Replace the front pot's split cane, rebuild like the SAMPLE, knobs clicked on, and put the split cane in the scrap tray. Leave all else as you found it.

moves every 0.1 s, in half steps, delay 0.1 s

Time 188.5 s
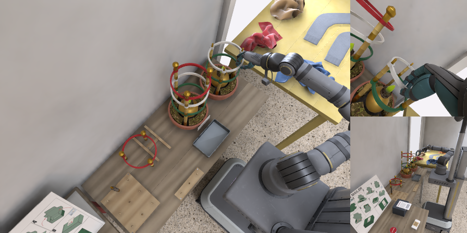C567 R567710395474594520432467565007t513529604i519549605m505549605e652679313

R491470502t500492500i500509500m500509500
R472452502502500499500t500486500i501515500m500515501
R450438500506500500500t500488500m500512500
R425424499511500499500e463448527
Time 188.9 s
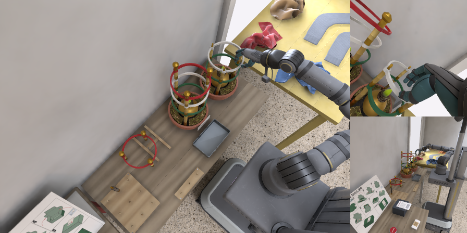C567 R564704395475594521431467565026t513520605i519559606m505560605e651677313

R409414498513500500500
R399410496513500500500
R394412492512500501500
R391416489512498501500
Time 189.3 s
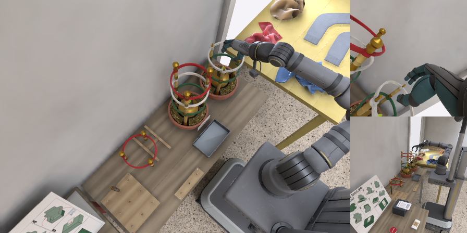C567 R549689394475593527431463563036t513515604i520564606m505564605e643666318

R389420487514498502500
R387424482515498500500e425446522
R384428475513498500500
R382436468512496501500
